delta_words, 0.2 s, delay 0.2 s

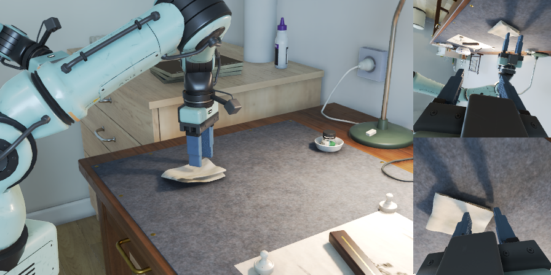R -24 433 976, 0 100 0, 43 0 90, 45. L -254 270 961, 82 38 -43, 47 0 88, 70. Camera 464, -1 37 93, 100 3 0

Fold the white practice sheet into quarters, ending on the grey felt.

R left 1 up 58 L right 0
